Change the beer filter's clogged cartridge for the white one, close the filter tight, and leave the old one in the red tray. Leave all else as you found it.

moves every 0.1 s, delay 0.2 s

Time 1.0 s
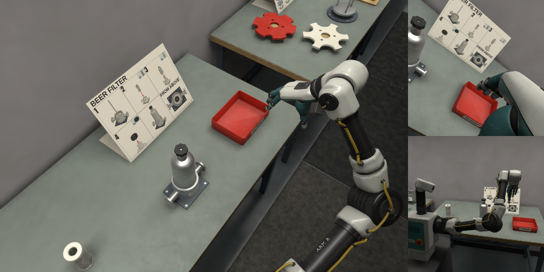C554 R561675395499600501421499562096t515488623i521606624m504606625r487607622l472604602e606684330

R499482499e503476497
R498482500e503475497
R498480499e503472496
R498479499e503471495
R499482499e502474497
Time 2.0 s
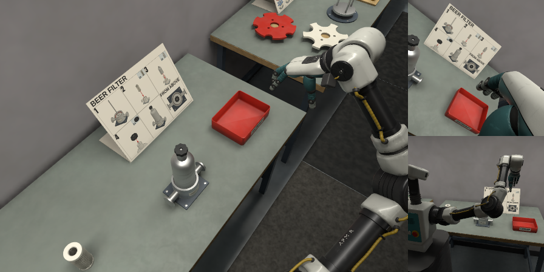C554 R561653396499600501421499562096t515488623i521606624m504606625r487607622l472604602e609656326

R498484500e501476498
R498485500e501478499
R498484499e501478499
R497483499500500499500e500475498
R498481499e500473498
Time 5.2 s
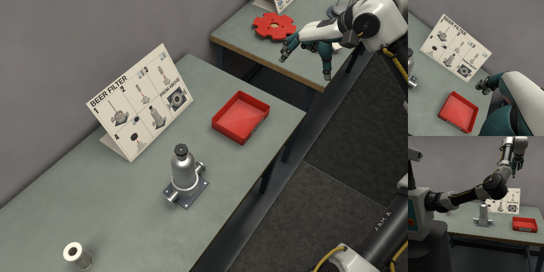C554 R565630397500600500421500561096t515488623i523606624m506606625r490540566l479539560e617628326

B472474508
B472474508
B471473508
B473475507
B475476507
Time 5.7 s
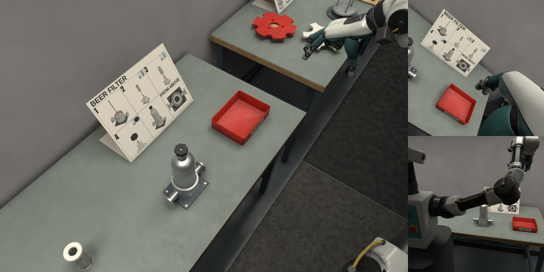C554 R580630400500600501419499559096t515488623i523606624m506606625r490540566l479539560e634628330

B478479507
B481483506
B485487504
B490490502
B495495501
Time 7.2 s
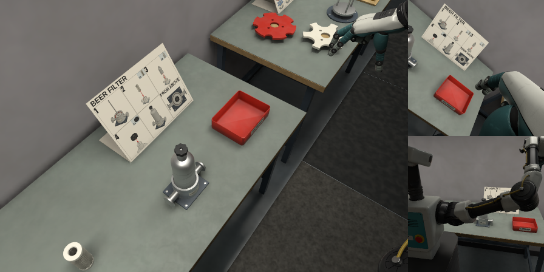C554 R596631403500600500417499556096t515488623i523606624m506606625r490540566l479539560e652628335

R501510506499504501500
R501511507498505502500
R500513508497505502500
R499516509497506503500
R497517510497507503500
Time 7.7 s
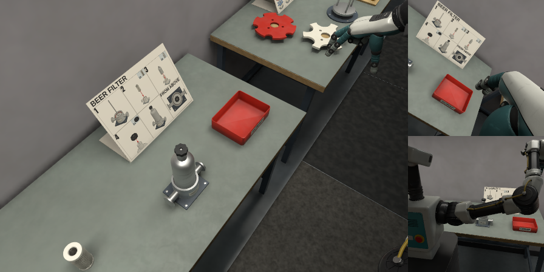C554 R596635407497600498421499561096t515488623i523606624m506606625r490540566l479539560e651634339

R495519512497508503500
R493520512497508503500
R490521512496509504500
R487522512496509504500e484526515
R484522512496510504500e480529516
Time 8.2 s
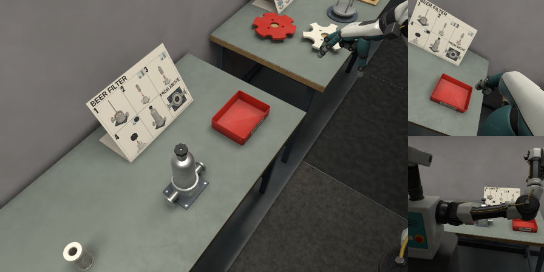C554 R593644414490599492430499571096t515488623i523606624m506606625r490540566l479539560e647646346

R480522511496510504500e476529516
R477521510495511504500e473529515
R473520508495511505500e469528514
R469519507495511505500
R466517505495511505500
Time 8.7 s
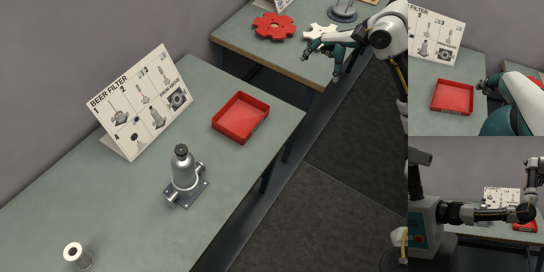C554 R583655422480597486445501583096t515488623i523606624m506606625r490540566l479539560e636661354

R462514503495512506500
R459511501495512506500
R457508498495512506500
R455504496495512506500
R454501493495512506500
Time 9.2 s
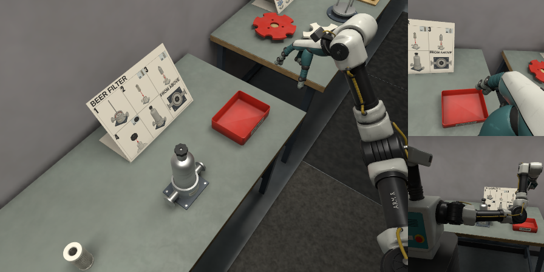C554 R563663426466592482464505593096t515488623i523606624m506606625r490540566l479539560e615675360

R453500490495511505500
R452501488496510504500
R454505487498508502500
R455512487500505499500
R456519487501502495500
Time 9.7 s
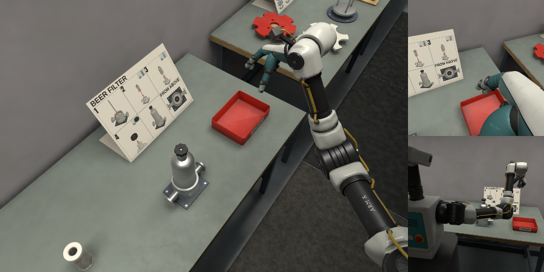C554 R537663422453587482484511598096t515488623i523606624m506606625r490540566l479539560e588681359

R458524485502499492500
R459526482504498491500
R462525480504497490500
R464524478504496490500
R466520477504496490500
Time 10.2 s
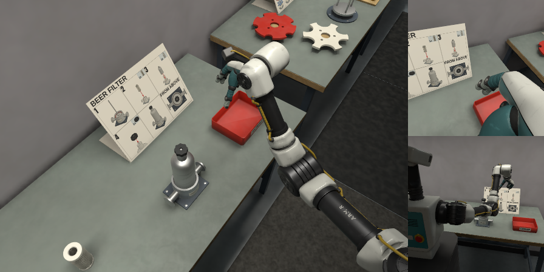C554 R513673416461591486488510599096t515488623i523606624m506606625r490540566l479539560e563687350

R469518475504496490500
R471515474505496491500
R474513474505496492500
R477512475504496492500
R480509476503496492500
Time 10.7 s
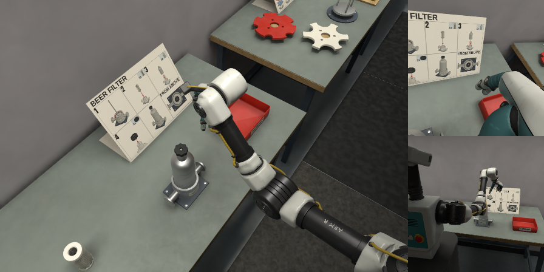C554 R496684404480597491482506598096t515488623i523606624m506606625r490540566l479539560e546690336

R482507478503496493500
R484505479504497494500
R487505481503497495500
R490504483502497495500
R492503487502498496500
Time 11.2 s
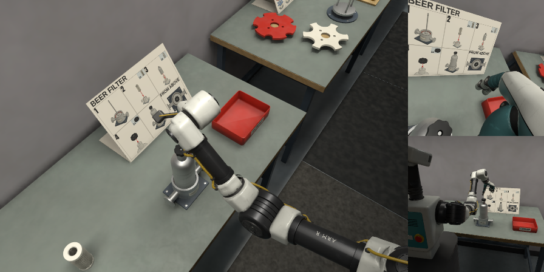C554 R485689392493600497476502597096t515488623i523606624m506606625r490540566l479539560e537692325

R494501490502499498500
R496501492501499499500
hold
hold
hold
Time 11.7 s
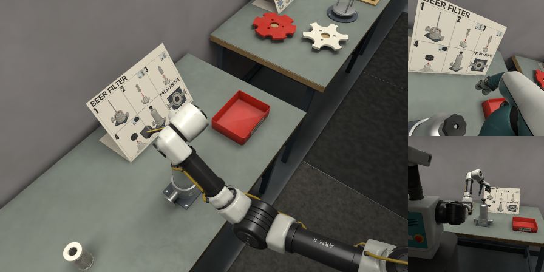C554 R481690386500600500473500596096t515488623i523606624m506606625r490540566l479539560e533692319

hold
hold
R501500497
hold
R501500497
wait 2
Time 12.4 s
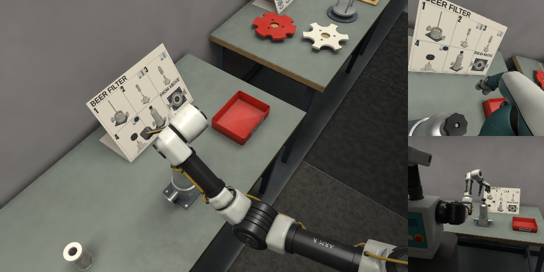C554 R481690386500600500472500596096t515488623i523606624m506606625r490540566l479539560e533692319

R500501498500507500500t500504501i500494501m500495500
R500502498501515499500t500512501i500485501m500488500
R500504497501518499500i501486501m500488500
R501506497500518500500t500513500i501489500m500488500
R501509498500518500500t500512500i500496500m500488500
R501511498500517500500t500506500i500496500m500495500
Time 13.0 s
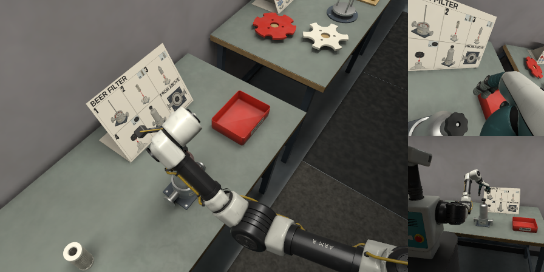C554 R481691386500600500489500599081t515498624i523592626m506596625r490540566l479539560e532691317

R500513498500517500500t500505500i500496500m500495500
R500515498501517500500i500496500
R501518498501514500500t500508500m500496500r500500499l500500499
R501519498500510500500t500501500i500500499m500499500r499500500
R501518499i500499500
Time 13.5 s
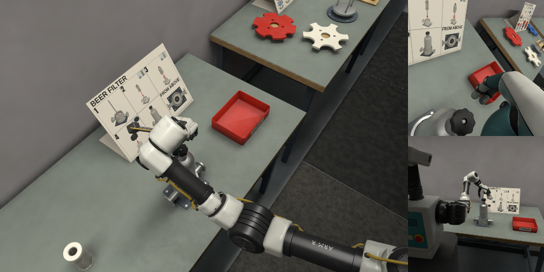C554 R481697385500600500522500597061t515509624i524585626m506585625r490540566l479539560e530689316

R501514499
R501508498t500499500
R500502498500500500500
R500500498
hold
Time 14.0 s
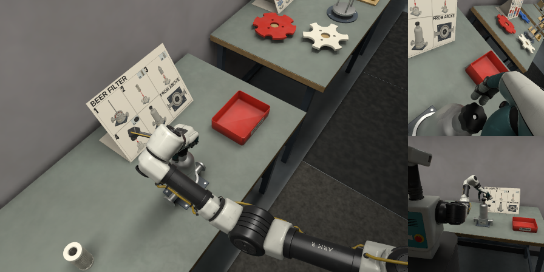C554 R482705385500600500531500595058t515510624i524583626m506584625r490540566l479539559e531691315

Rt500506500i500494500m501494500
Rt500512500i500488500m501488500
Rt500512500i500488500m500488500
Rt500511500i500487500m500488500
Rt500506500i500500499m500500499
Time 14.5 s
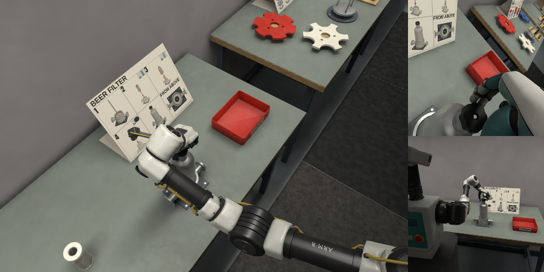C554 R481705385500600500531500595042t515518624i524575626m507576626r490540566l479539559e531691315

Rt501515497i499492498m500492497r500500499
Rt503532489i498484495m499484493r500500497l501501498
Rt505543481i497475492m499476490
R501500498500497500500t505541482r500500497l501500497
R501500499500479500500t505542481i496474492m499475490r500500497l501500498
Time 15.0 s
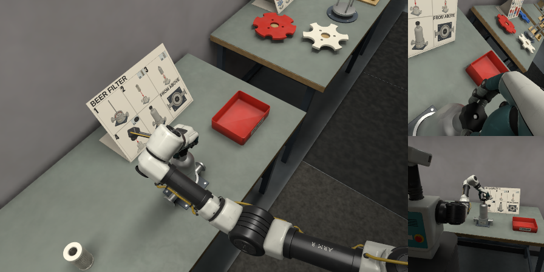C554 R481705385500600500531500595035t515523624i524572625m507574625r490540564l479539558e531691315

R501500499500460500500t504542481l500500498
R501500498500450500500i497475492m499476491r500500497l500500498
R500500498500450500500
R500499498501467501500r500501497l500501498
R500499498501486501500
